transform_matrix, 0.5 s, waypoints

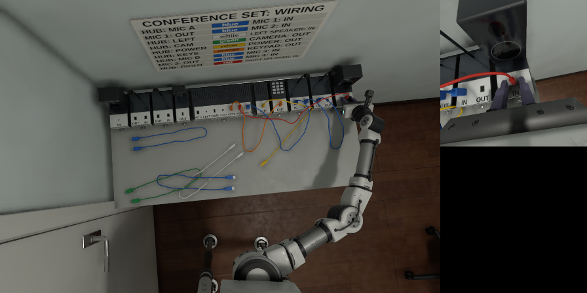R 880 -414 52, 65 9 -76, 14 -99 -1, 23. Base. Camera 489 109 1319, 13 1 -99, 4 -100 0
matrix: 0.750 0.137 0.647 0.880 0.100 -0.991 0.094 -0.414 0.653 -0.006 -0.757 0.052; gripper: 0.023
base: 0.000 0.000 0.000

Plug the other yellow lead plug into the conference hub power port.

matrix: 0.819 0.103 0.565 0.829 0.022 -0.989 0.149 -0.411 0.574 -0.110 -0.812 0.127
